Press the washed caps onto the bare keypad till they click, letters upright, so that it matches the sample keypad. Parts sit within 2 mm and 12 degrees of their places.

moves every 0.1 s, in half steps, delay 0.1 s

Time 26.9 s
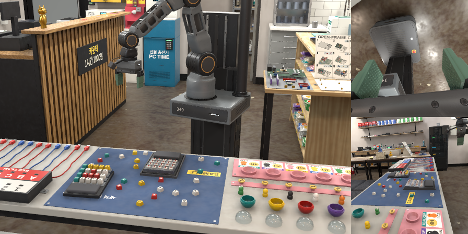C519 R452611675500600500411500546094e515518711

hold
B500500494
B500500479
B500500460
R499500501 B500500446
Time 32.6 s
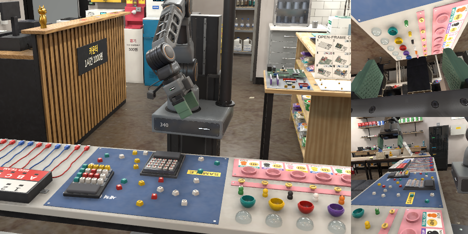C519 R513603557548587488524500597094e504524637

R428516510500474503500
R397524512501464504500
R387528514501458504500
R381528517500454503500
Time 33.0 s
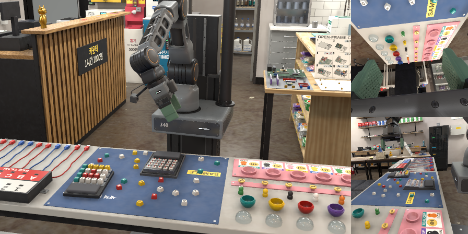C519 R498607559548588497505500600094e499526634

R378528517500454500500
R378530517501454499500
R383528515501456499500
R398524514501462499500
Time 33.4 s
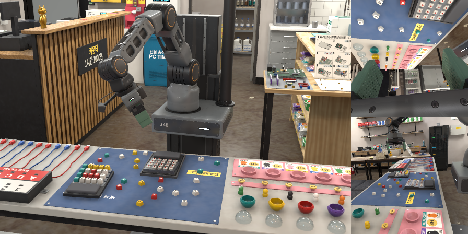C519 R472612562547587513472500596094e488535625

R421518511503470497500
R456512507501484499500
R484506501500494500500
hold
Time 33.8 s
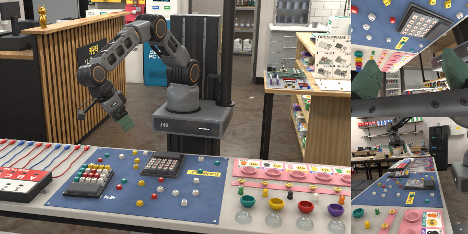C519 R459616564545586522456500590094e479543620

hold
R483520497500508500500
R466542497499518501500
R449564494499524501500
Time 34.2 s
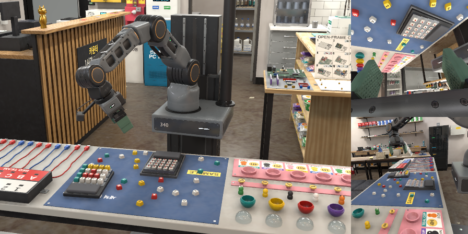C519 R457618564546587520459500591094e478544620

R445572493500528500500
R441576494500530500500
R441572494500528500500
R451562496500524500500
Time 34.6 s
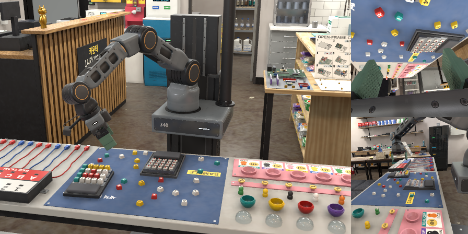C519 R445633563549587511478500598094e470553618

R462550496500520500500
R479528499
hold
hold
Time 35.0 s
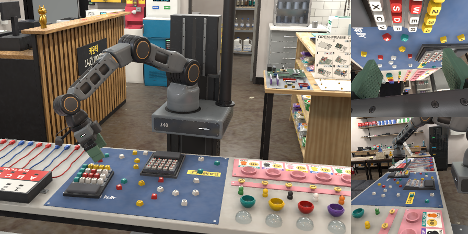C519 R438642562550586506489500599094e464562617

hold
R496510533497498508460
R494522568494494520460
R493530598493490527460
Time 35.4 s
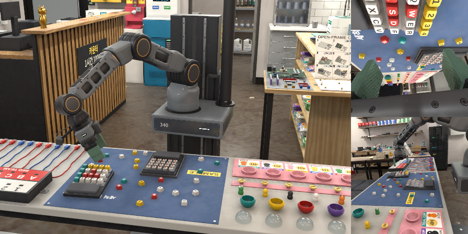C519 R438643566546589505488501599093e464560618

R491536607491486531460
R490540615493486533460
R490536617494486534460
R491532616494486534464
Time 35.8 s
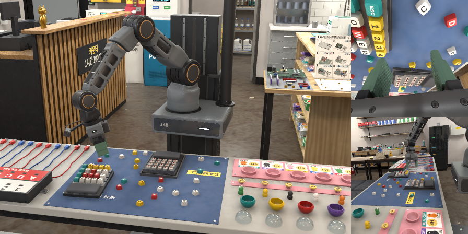C519 R436651589525597503479503598057e467545628

R491528613496486533500
R493528598497488528500
R494530574497490523500
R498522541499494513500
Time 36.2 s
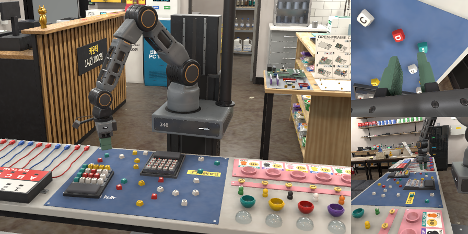C519 R435657610504600500469501595026e469536638

R499508516
hold
hold
R500526503500502500500
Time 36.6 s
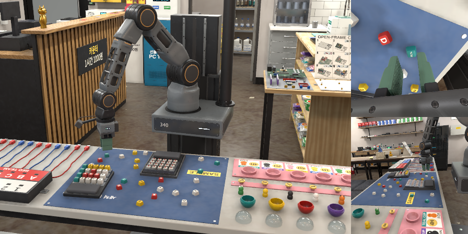C519 R434659614500600500468500595026e469536639

R497548506500504500500
R497546506
R499528501
R500516500
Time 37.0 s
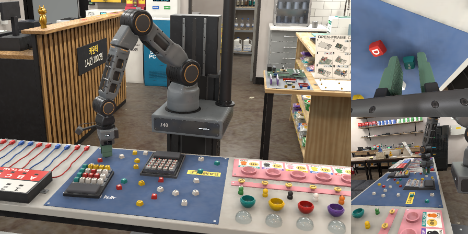C519 R434666615500600500469500595026e465540637

R500512500500500500488
R500506500
hold
hold
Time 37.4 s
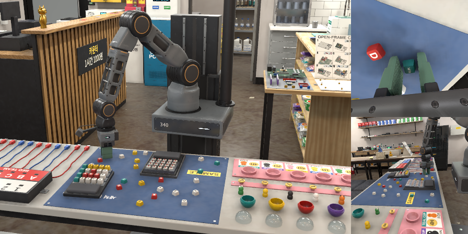C519 R434668615500600500469500595025e464542636

hold
hold
R501500499
R501470499500500500496
R506436497500502500500
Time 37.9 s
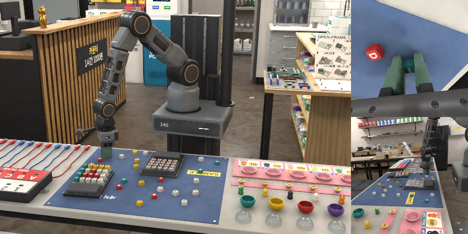C519 R434668615500600500469500595017e464542636

R534430492500508500500
R569450482500514500500
R600476471500520500500
R615492468500524500500
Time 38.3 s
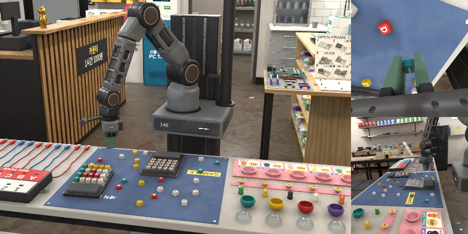C519 R441656613500600500474500597017e474533639

R622500466500526497500
R623500465500526497500
R625500466499528499500
R625502466499526499500
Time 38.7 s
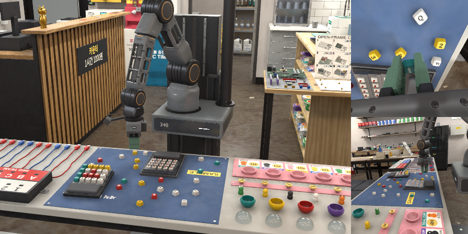C519 R465655606500600501492499600017e486529635

R625502466499526499500
R620502465499526499500
R606504471500522497500
R582508478500518497500
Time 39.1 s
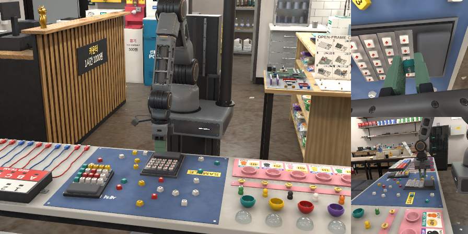C519 R490655599499600500511500599017e500528631

R547508487
R517504494
hold
R499500499500502500500
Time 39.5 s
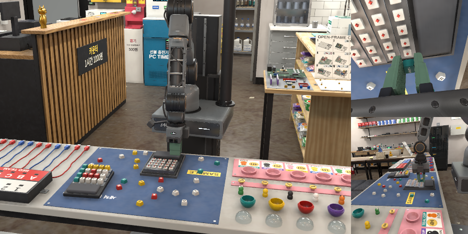C519 R502656596500600500519500598017e506528629

hold
hold
R500520497500498500500
R499536496
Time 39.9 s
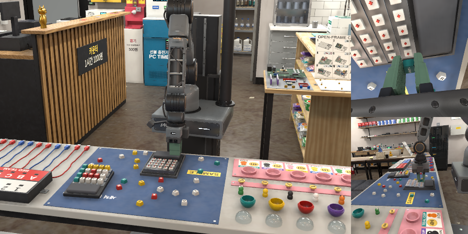C519 R501656595500600500519500598017e506529628

R499536496
R499520499
R500508500
hold
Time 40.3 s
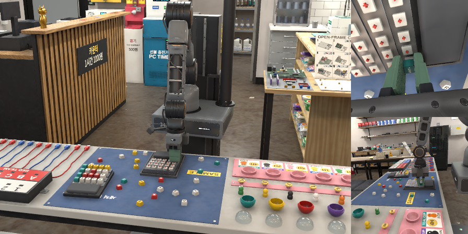C519 R501663595500600500519500598017e505533623

R500500500
hold
R500500500500500500510
R500500500500500500503
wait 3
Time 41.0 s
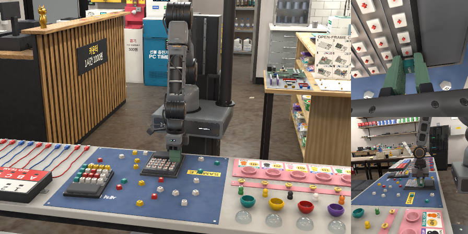C519 R501663595500600500519500598020e505533622

hold
hold
R500484500
R500470497
R499478487
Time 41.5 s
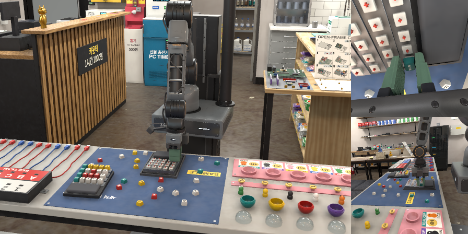C519 R501661595500600500519500598020e505532623

R496498479
R496522482
R499534493
R500530500
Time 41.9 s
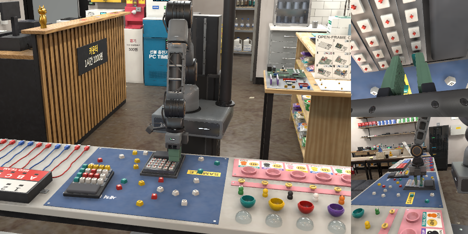C519 R501661592500600501519499598021e505532623

hold
hold
R499496499
R501468493497498500505
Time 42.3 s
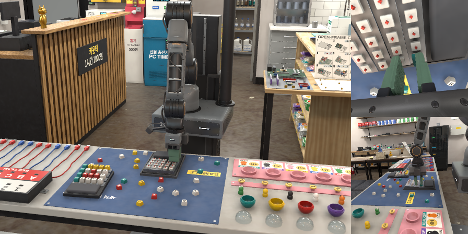C519 R501661592500600502519498598020e505533623

R511462466497486500500
R523476435497470500500
R531494404499458501500
R537500390500450500500
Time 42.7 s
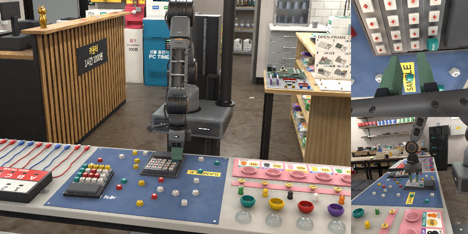C519 R504655582500600500505500600026e507531625

R540500384500448500500
R540500381500446500500
R538500383499446499500
R537502387499448499500
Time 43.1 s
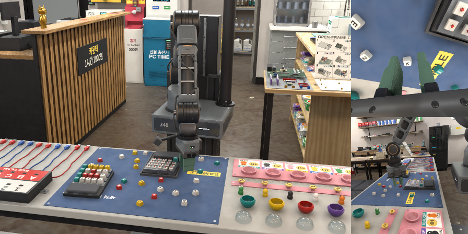C519 R512655558500600501467499594026e511540615

R533514403499456499500
R526526424499466501500
R514522458499482501500
R504508484499494499500
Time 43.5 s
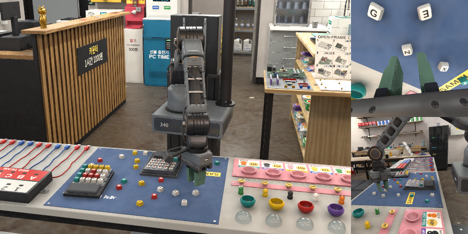C519 R518659540499600501441499581026e515553605

hold
hold
R490526499500498500500
R480548497500496500500
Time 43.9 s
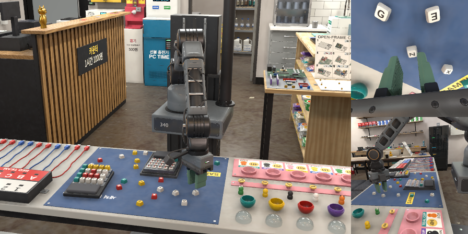C519 R518659539500600500440500580026e515555604

R483548497
R494528500
R500516500
R500512500500500500488
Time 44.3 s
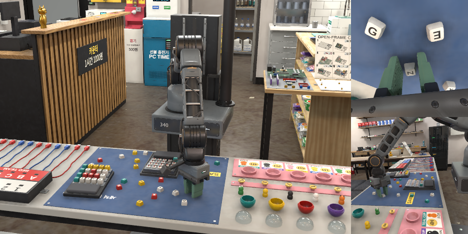C519 R515667538500600500439500579026e514560601

hold
hold
hold
hold
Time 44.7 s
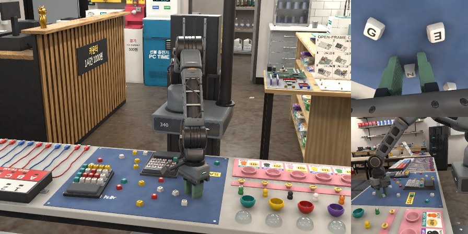C519 R515668538500600500439500579022e514561600

hold
R501502499
R501472499500500500496
R499438504
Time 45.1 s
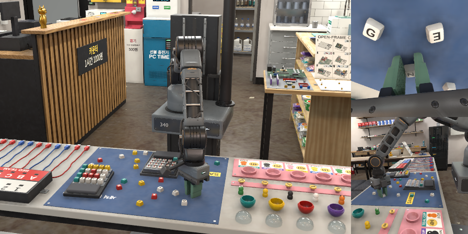C519 R515668538500600500439500579017e514561600

R490430530500512500500
R477450559500526500500
R467474583500536500500
R463490599500540500500
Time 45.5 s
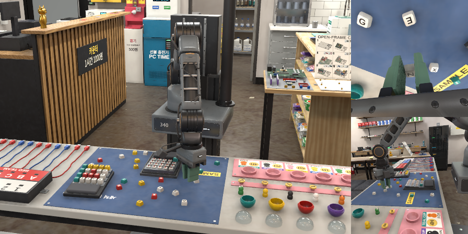C519 R512656546500600500449500586017e512549607

R462500606500544500500
R460500605503544500500
R460500605503544500500
R462500603500544500500
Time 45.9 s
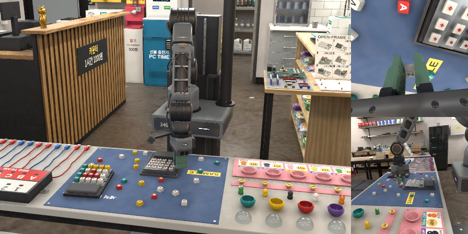C519 R504655568500600500478500598017e508538617

R463500605500544500500
R463500602501544501500
R466504588501538501500
R474508568500528500500
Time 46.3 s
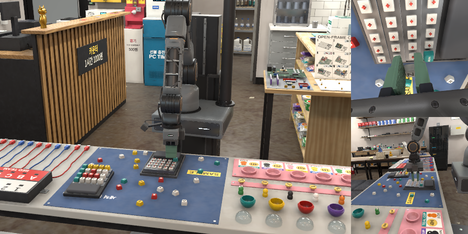C519 R497655590500600500510500600017e504530626

R487508538501516499500
R496502513
hold
R499500499
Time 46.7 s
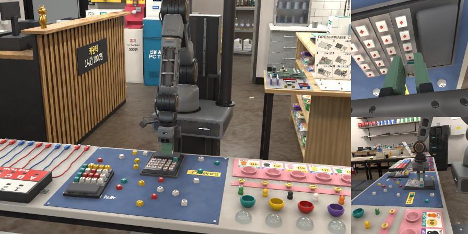C519 R494656596500600500520500598017e502529629

hold
hold
R499520499
R499536499500498500500
R500536500
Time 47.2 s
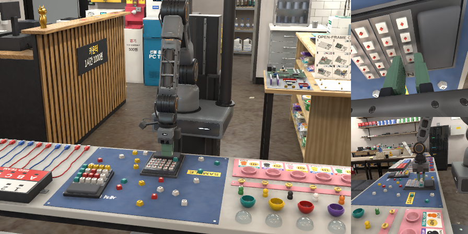C519 R494659596500600500519500598017e501530628

R500520500
R500508500
hold
R500500500
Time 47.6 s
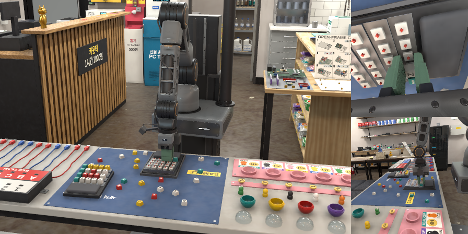C519 R494663596500600500519500598017e500533623

hold
R500500500500500500510
R500500500500500500503
hold
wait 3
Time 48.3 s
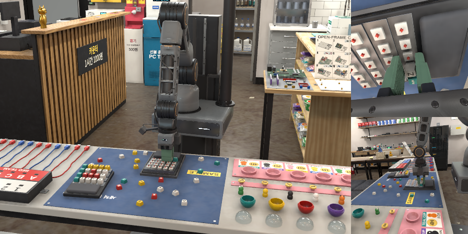C519 R494663596500600500519500598020e500533623

hold
R500484500
R499470499
R497478489
R496498479
